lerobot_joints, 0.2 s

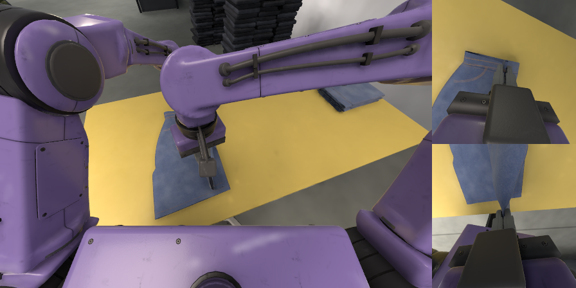R joints 144 16 77 114 -13 -89 88, 285 35 1015, -1 2 -100, 41 -91 -2, 6. L joints 141 -11 4 81 8 -40 50, 665 156 928, 44 3 -90, 41 -90 17, 7. Torso joints 641. Base. Head 0 58. Camera 120 0 1342, 53 0 -85, 0 -100 0
{"right_j1.pos": 143.7, "right_j2.pos": 15.6, "right_j3.pos": 77.4, "right_j4.pos": 114.3, "right_j5.pos": -13.1, "right_j6.pos": -89.4, "right_j7.pos": 88.0, "right_grip.pos": 7, "left_j1.pos": 141.1, "left_j2.pos": -11.1, "left_j3.pos": 4.2, "left_j4.pos": 80.7, "left_j5.pos": 8.4, "left_j6.pos": -39.6, "left_j7.pos": 49.9, "left_grip.pos": 8, "t1.pos": 641.0, "forward.pos": 0.0, "left.pos": 0.0, "turn_left.pos": 0.0, "pan.pos": -0.1, "tilt.pos": 57.9}

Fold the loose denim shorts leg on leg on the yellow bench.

{"right_j1.pos": 144.7, "right_j2.pos": 17.6, "right_j3.pos": 76.3, "right_j4.pos": 116.0, "right_j5.pos": -12.8, "right_j6.pos": -89.0, "right_j7.pos": 89.3, "right_grip.pos": 8, "left_j1.pos": 140.0, "left_j2.pos": -12.8, "left_j3.pos": 5.7, "left_j4.pos": 78.1, "left_j5.pos": 8.5, "left_j6.pos": -40.2, "left_j7.pos": 50.0, "left_grip.pos": 8, "t1.pos": 641.0, "forward.pos": 0.0, "left.pos": 0.0, "turn_left.pos": 1.2, "pan.pos": -0.1, "tilt.pos": 57.9}
